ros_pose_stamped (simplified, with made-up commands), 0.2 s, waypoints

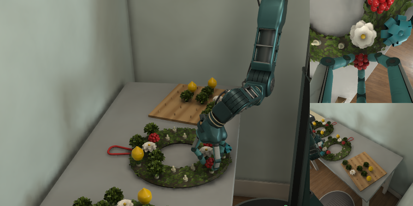R 309 344 909, 0 0 -100, -98 21 0, 36, tips 0 -26 151, 23 13 151, -23 13 151. Base. Camera 331 1445 1695, 12 -88 -45, -99 -10 -7
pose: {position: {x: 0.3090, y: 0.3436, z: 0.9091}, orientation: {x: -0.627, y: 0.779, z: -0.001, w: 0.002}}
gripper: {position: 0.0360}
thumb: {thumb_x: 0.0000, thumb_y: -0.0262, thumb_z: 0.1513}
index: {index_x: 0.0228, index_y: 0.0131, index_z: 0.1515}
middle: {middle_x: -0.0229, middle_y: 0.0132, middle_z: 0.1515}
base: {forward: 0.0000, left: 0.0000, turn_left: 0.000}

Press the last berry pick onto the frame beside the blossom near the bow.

pose: {position: {x: 0.3090, y: 0.3437, z: 0.9089}, orientation: {x: -0.627, y: 0.779, z: 0.000, w: 0.002}}
gripper: {position: 0.0235}
thumb: {thumb_x: 0.0000, thumb_y: -0.0272, thumb_z: 0.1513}
index: {index_x: 0.0237, index_y: 0.0131, index_z: 0.1515}
middle: {middle_x: -0.0239, middle_y: 0.0132, middle_z: 0.1514}
base: {forward: -0.0001, left: 0.0000, turn_left: 0.000}
